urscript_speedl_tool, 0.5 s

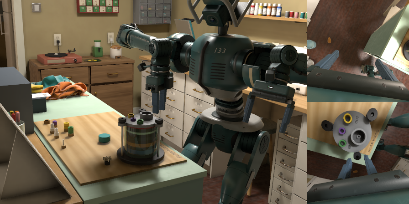R 28 371 1240, 0 100 1, 49 -1 87, 37. L 335 354 1051, -25 94 -24, -69 0 72, 110. Base. Camera 575, 1 27 96, 100 -2 0

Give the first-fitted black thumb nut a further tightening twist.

speedl(in_tool([-0.006, -0.004, 0.023, 0.00, 0.01, -0.51]), a=5) # right
rq_move(170) # right
speedl(in_tool([0.000, 0.000, 0.000, 0.00, 0.00, 0.00]), a=5) # left
rq_move(0) # left
set_base([0.000, 0.000, 0.000])
